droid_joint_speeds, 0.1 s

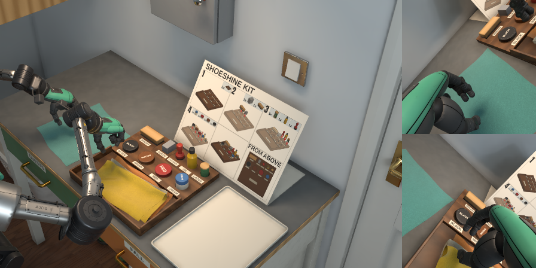R joints 61 33 -61 110 33 -84 55, 525 -50 97, 0 1 -100, 99 14 0, 34, tips 15 22 124, 24 71 126, 6 71 125, -10 40 66, -21 39 59. L joints 68 61 -71 118 49 -63 47, 504 172 80, -1 0 -100, -97 24 1, 34, tips 15 -22 124, 24 -71 126, 7 -71 125, -10 -40 66, -21 -39 59. Torso joints 240. Base. Camera -87 -1133 1172, 52 56 -65, 74 -68 1

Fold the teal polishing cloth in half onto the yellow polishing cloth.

[0.11, -0.60, -0.18, -0.48, -0.24, -0.13, 0.20, 0.65, 0.000, 0.000, 0.000, 0.000, 0.000, 0.000, 0.000, 0.000, 0.000, 0.000, 0.000, 0.000, 0.000, 0.000, 0.000, 0.18, 0.19, -0.15, -0.35, 0.35, 0.35, -0.43, 0.65, 0.000, 0.000, 0.000, 0.000, 0.000, 0.000, 0.000, 0.000, 0.000, 0.000, 0.000, 0.000, 0.000, 0.000, 0.000, 0.003, 0.000, 0.000, 0.00]
